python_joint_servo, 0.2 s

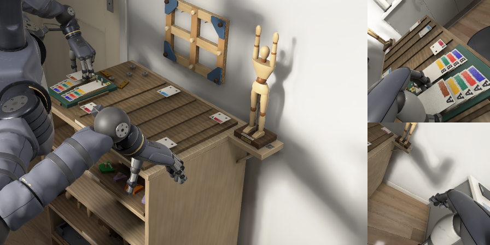R joints 108 108 -83 137 -83 74 -169, 341 -360 257, 0 0 -100, 94 34 0, 96, tips 15 -12 123, 21 106 124, 4 106 125, -13 107 122, -28 104 102. L joints 65 111 -96 89 142 -65 -106, 252 576 62, 0 0 -100, -49 87 0, 51, tips 15 -12 124, 24 -79 125, 6 -78 125, -10 -43 55, -22 -42 50. Torso joints 644. Base. Camera 126 -1453 1109, 21 82 -53, 97 -23 4
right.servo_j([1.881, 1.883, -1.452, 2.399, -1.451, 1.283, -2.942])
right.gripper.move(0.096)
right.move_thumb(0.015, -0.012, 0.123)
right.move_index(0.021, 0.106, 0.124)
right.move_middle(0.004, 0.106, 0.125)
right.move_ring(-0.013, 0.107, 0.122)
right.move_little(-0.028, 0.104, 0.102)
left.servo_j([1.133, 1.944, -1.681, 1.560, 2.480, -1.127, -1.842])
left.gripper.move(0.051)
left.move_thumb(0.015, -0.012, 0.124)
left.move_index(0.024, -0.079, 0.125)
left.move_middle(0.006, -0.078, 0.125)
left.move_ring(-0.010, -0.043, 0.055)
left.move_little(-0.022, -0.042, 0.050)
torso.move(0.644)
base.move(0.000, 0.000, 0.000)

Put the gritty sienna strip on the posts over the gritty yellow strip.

right.servo_j([1.881, 1.884, -1.452, 2.399, -1.451, 1.283, -2.942])
left.servo_j([1.136, 1.929, -1.712, 1.550, 2.491, -1.105, -1.864])
left.gripper.move(0.036)
left.move_thumb(0.017, -0.026, 0.122)
left.move_index(0.023, -0.072, 0.124)
left.move_middle(0.006, -0.071, 0.123)
left.move_ring(-0.011, -0.044, 0.055)
